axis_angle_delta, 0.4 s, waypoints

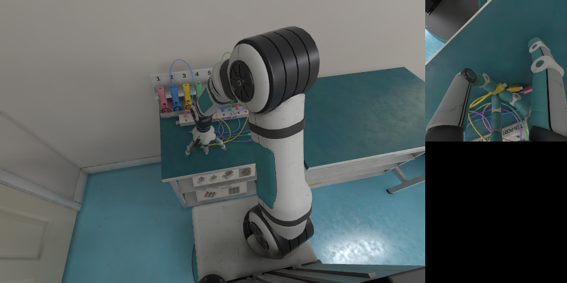R 471 133 36, 0 0 -100, 100 2 0, 11, tips 0 -13 132, 90 -30 145, 7 11 133, -8 11 133, -90 -29 145. Base. Head -10 56. Camera 13 176 756, 55 -10 -83, -17 -99 0

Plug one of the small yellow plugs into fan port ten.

position: 0.3 -2.1 8.2; rotation: 0.03 -0.60 0.80 19.1; gripper: 0.0; thumb: 0.0 1.0 -0.7; index: 0.0 0.1 0.0; middle: -0.5 -0.9 -0.7; ring: 0.6 -1.0 -0.9; little: 0.1 0.0 0.0
base: 0.0 0.0 0.0
